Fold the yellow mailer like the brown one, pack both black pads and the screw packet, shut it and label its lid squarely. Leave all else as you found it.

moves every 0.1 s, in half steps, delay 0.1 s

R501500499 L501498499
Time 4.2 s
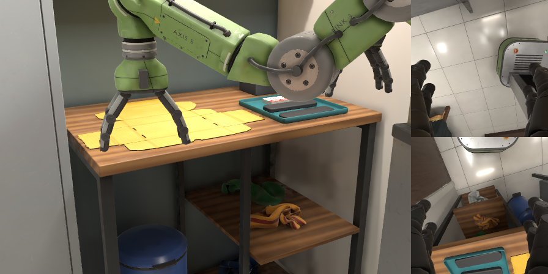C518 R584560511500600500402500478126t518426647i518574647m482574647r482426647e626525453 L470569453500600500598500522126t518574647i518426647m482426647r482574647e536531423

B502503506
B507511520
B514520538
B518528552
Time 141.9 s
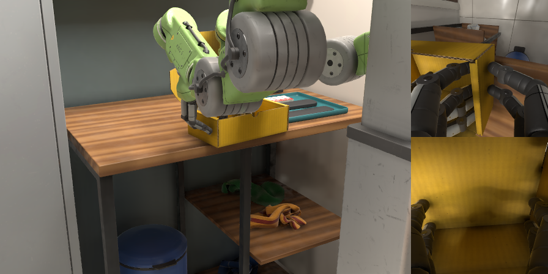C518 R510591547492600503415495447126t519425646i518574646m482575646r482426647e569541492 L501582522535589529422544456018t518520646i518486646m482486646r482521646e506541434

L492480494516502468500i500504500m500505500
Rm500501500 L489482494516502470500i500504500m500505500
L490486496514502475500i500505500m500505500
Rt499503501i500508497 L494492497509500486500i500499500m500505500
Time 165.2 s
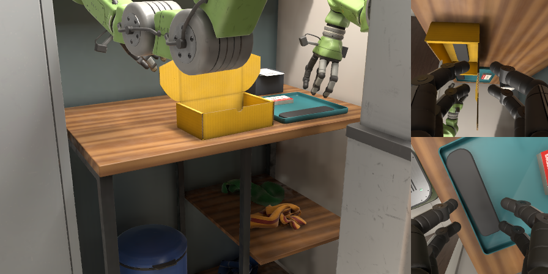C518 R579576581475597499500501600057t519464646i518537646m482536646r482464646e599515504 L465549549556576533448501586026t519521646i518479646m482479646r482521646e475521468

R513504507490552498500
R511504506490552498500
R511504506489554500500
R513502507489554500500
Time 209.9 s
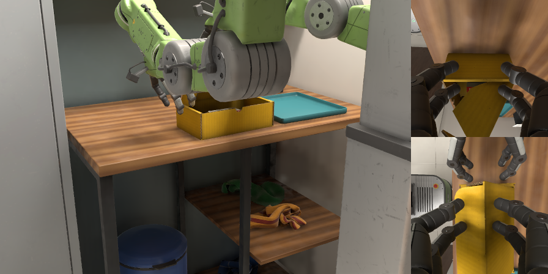C518 R501553546472594481450502587039t519473646i518527646m482527646r482473647e567518502 L481575538535590524450496586056t519536646i518464647m482464646r482536646e493537456

hold
L501500499500498500500
Rr500506499
Rm500497499
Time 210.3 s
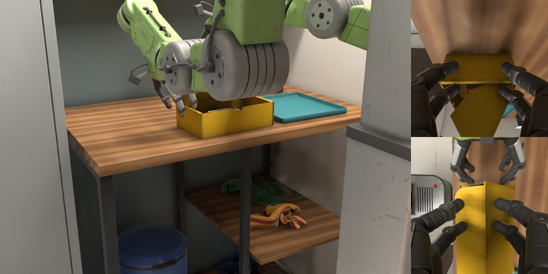C518 R502553546471594481450502587039t519473646i518527646m482527647r482474647e567518502 L482575539535591524450496586056t519536646i518464647m482464646r482536646e494537457

hold
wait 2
Rr500505499 L500500497
hold
L500500500
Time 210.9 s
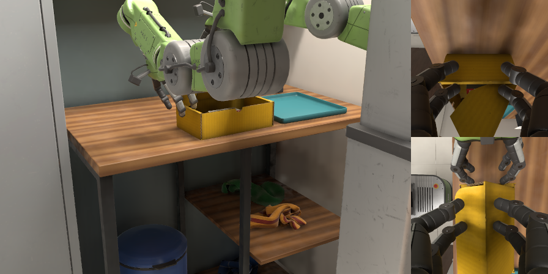C518 R502553546472594481450502587039t519473646i518527646m482527646r482474647e567518502 L482576539535591524450496586056t519536646i518464647m482464646r482536646e494537456

hold
hold
L503504500500502500500
L503512503
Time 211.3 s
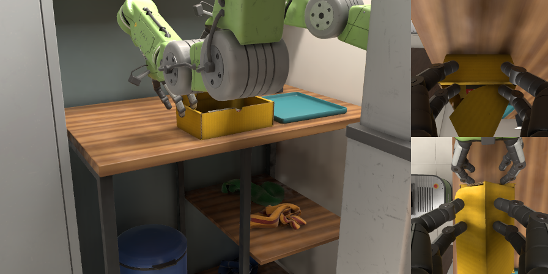C518 R502553546472594481450502587039t519473646i518527646m482527646r482474647e567518502 L482576539535591524450496587056t519536646i518464647m482464646r482536646e493537457

L503516503
Rm500497500 L501516501
R500510497507500501500r500504498 L503518500m500501501
R499524499514502503500r500504499
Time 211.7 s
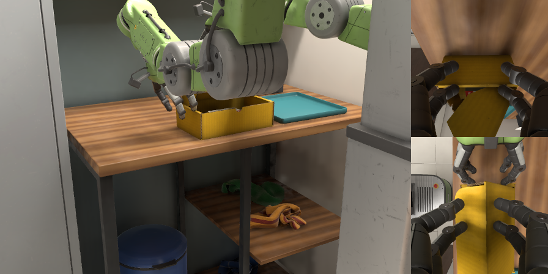C518 R502553546471594483450500587039t519473646i518527646m482527647r482474646e567519501 L482577540536590524451497587056t519536646i518464647m482463645r482536646e493537458

R499538499520502500500r500504499
R499544496526502495500m500498500 L501516499500500503500m500502502
R500546492530502493500
R502544487533504496500m500499500 Lm500502503
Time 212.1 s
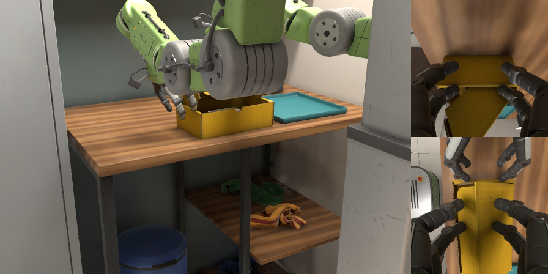C518 R502561545474597501451486586039t519473646i518527646m482526646r482472646e568529494 L482578539537590524451497587056t519536646i518464647m482464645r482536646e493537458

R504542484534504498500
R507540482535504499500
R509538483533504502500m500499500r500506500
R509534483524504502500t500501500i500498500m500496499r500504500
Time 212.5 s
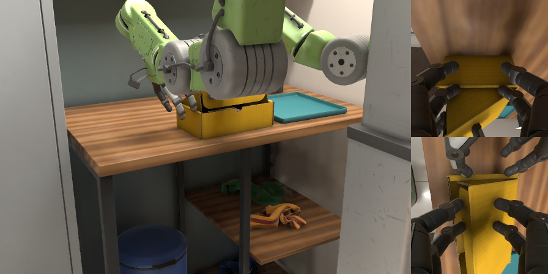C518 R503568541475593526454465581039t519472646i518527646m482528647r482472646e574542482 L482577539537590524451497587056t519536646i518464647m482464646r482536646e493537458

R507524487514502500500t500505499i500493499m500490498r500507499e517538475 Le506508494
R504512496506502500500t500506499i500492498m500487497r500508498 Lm500501502
Rt500505499i500491498m500486497
R501502501500500500500i500492498m500488497r500508498
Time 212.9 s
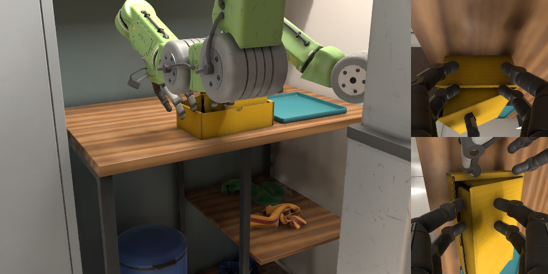C518 R504571540475591533455459579036t519473646i518526646m482528647r482473646e576547479 L481577540537590524451497587056t519536646i518464647m482463646r482536646e493537458

Rt500504499i500495499m500490498r500506498 Lm500502502
Rt500502500i500497500m500493499r500505499
R503500500492500494500i500498500m500494499r500503499
R504494499483500489500t500501500i500499500
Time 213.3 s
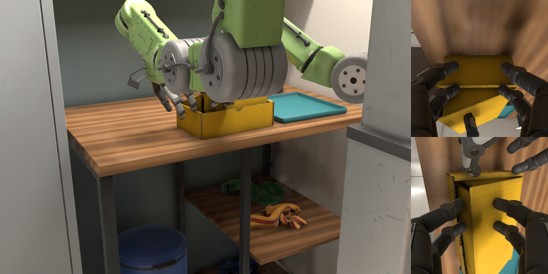C518 R504571540476592531454461580037t519473647i518526646m482528647r482473646e575546480 L482577539537590524451497587056t519536646i518464647m482464647r482536646e492537458

R507488499476502484500i500499500m500495499r500502500 Lm500502502
R510486496470502481500t500500499r500501500
R511488492472500483500t500499500i500501500m500499500r500499501
R511494489475500486500
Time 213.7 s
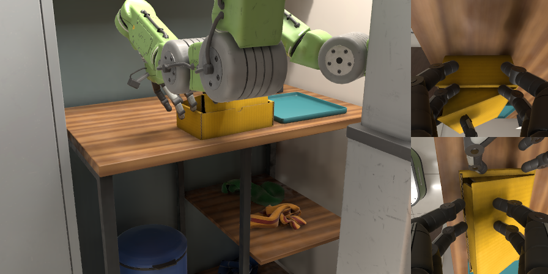C518 R506568538488598513451483586037t519473646i518526646m482529647r482474646e569535486 L481577540537590524451497587056t519536646i518464647m482463647r482536646e492537458

R510508487485500490500i500501500
R509524486m500495499
R507534487500500500500m500494499
R504534493m500493499
